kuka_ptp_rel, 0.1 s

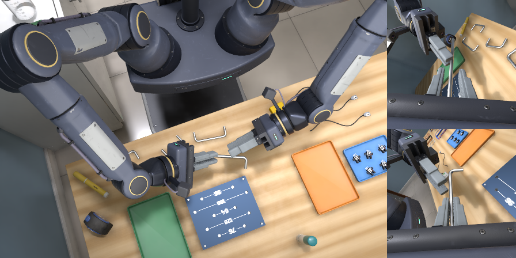R joints 19 34 15 107 38 56 95, 428 -72 866, -7 87 -49, 78 -26 -57, 7. L joints 7 37 9 120 80 46 -34, 422 -13 868, 16 -93 -32, -54 19 -82, 25. Torso joints 405. Camera 558 -161 1662, -26 8 -96, 27 96 0

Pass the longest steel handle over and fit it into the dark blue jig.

R: GRIP(0.0)
L: PTP_REL {A1 -0.36, A2 1.00, A3 0.28, A4 -0.57, A5 0.70, A6 -0.52, A7 -0.54}
